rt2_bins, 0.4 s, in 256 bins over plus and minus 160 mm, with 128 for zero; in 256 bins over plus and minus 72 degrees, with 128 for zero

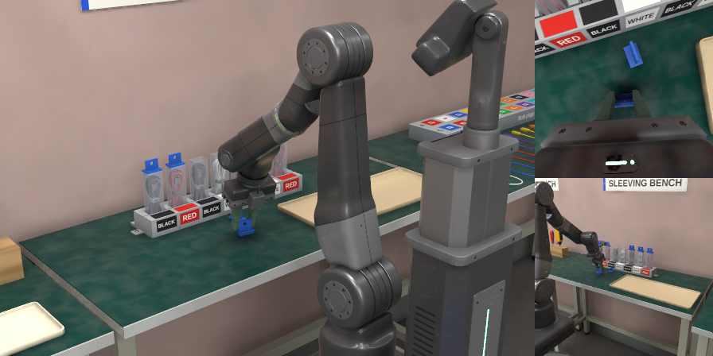R 484 -56 33, 33 -5 -94, -17 -98 -1, 31. Base. Camera -789 907 739, 73 -59 -35, -63 -77 -1

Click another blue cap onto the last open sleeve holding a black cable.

0 156 128 184 127 124 133 202 128 128 128
